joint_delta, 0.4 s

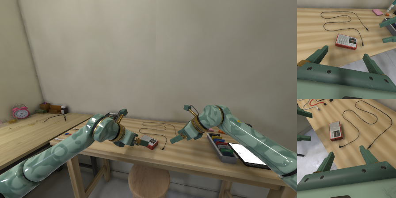R joints 102 27 -56 77 -123 85 -39, 754 -83 86, 37 58 -73, 84 -54 0, 80. L joints 91 36 -51 106 -150 84 1, 718 113 85, 65 -41 -63, -53 -85 0, 110. Torso joints 63. Camera 306 10 387, 96 11 -24, 11 -99 0

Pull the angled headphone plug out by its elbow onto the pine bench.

R485531537510533479476530 L521520508526517530499500
